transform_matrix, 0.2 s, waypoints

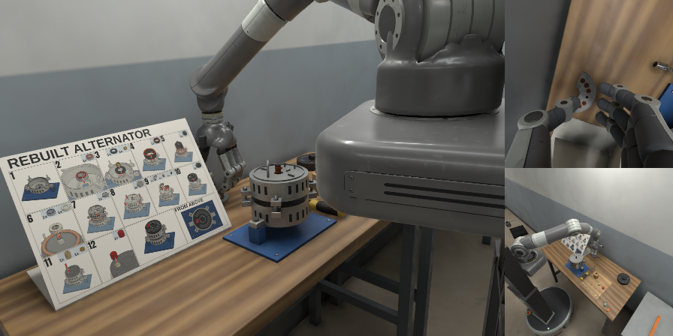R 619 -314 55, 0 0 -100, -100 -3 0, 29, tips 0 -27 176, 30 25 178, 0 25 178, -30 25 178. Base. Camera 21 530 433, 47 -82 -31, -88 -48 -7
matrix: 0.028 -1.000 -0.003 0.619 -1.000 -0.028 0.000 -0.314 0.000 0.003 -1.000 0.055; gripper: 0.029; thumb: 0.000 -0.027 0.176; index: 0.030 0.025 0.178; middle: 0.000 0.025 0.178; ring: -0.030 0.025 0.178
base: 0.000 0.000 0.000

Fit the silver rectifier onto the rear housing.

matrix: 0.042 -0.999 -0.002 0.619 -0.999 -0.042 0.000 -0.314 0.000 0.002 -1.000 0.051; gripper: 0.030; thumb: 0.000 -0.028 0.175
